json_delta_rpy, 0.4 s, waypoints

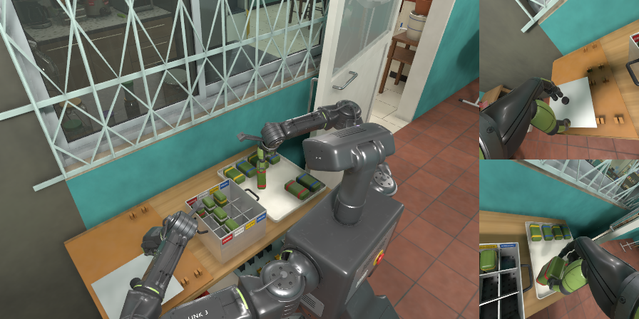R 460 -199 267, 1 9 -100, 69 -72 -6, 33, tips 16 14 124, 15 79 125, 6 45 62, -10 43 56, -22 42 51. L 432 283 218, 2 0 -100, -96 -28 -2, 50, tips 15 -14 124, 24 -79 125, 7 -79 125, -10 -40 66, -22 -39 60. Base. Camera -184 574 1089, 55 -56 -62, -72 -70 -1

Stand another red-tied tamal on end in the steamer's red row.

{"right": {"position": {"x": -10.2, "y": 99.1, "z": 1.4}, "rotation": {"roll": 1.3, "pitch": 1.0, "yaw": 16.7}, "grip": 0.18, "thumb": {"thumb_x": -1.0, "thumb_y": 9.0, "thumb_z": -1.0}, "index": {"index_x": 1.4, "index_y": -8.3, "index_z": -0.7}, "middle": {"middle_x": 0.0, "middle_y": -0.8, "middle_z": 0.8}, "ring": {"ring_x": -0.1, "ring_y": 0.3, "ring_z": -0.1}, "little": {"little_x": 0.4, "little_y": 0.0, "little_z": -0.1}}, "left": {"position": {"x": 0.2, "y": 0.0, "z": -0.4}, "thumb": {"thumb_x": 0.1, "thumb_y": 0.1, "thumb_z": -0.2}, "index": {"index_x": 0.0, "index_y": -0.2, "index_z": 0.0}, "middle": {"middle_x": 0.0, "middle_y": -0.1, "middle_z": 0.0}, "ring": {"ring_x": 0.0, "ring_y": 0.2, "ring_z": -0.2}, "little": {"little_x": 0.8, "little_y": 0.1, "little_z": -0.6}}, "base": {"forward": -0.1, "left": 0.5, "turn_left": 0.0}}
